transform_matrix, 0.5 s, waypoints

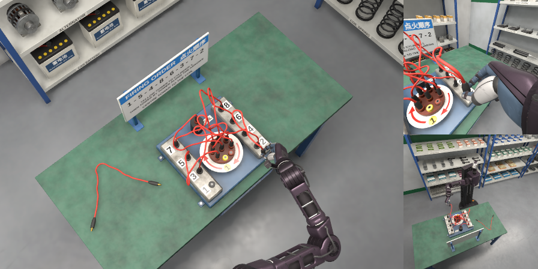R 248 -592 264, 57 10 -81, 17 -99 0, 2, tips 14 29 104, 14 51 105, 6 38 53, -9 36 47, -18 35 42. Base. Camera 152 -17 1744, 20 -32 -93, -83 -56 1
matrix: 0.801 0.171 0.574 0.248 0.140 -0.985 0.098 -0.592 0.582 0.001 -0.813 0.264; gripper: 0.002; thumb: 0.014 0.029 0.104; index: 0.014 0.051 0.105; middle: 0.006 0.038 0.053; ring: -0.009 0.036 0.047; little: -0.018 0.035 0.042
base: 0.000 0.000 0.000

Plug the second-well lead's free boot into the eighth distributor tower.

matrix: 0.721 -0.067 0.689 0.335 -0.046 -0.998 -0.049 -0.574 0.691 0.003 -0.723 0.177; gripper: 0.000; thumb: 0.018 0.057 0.091; index: 0.018 0.023 0.091
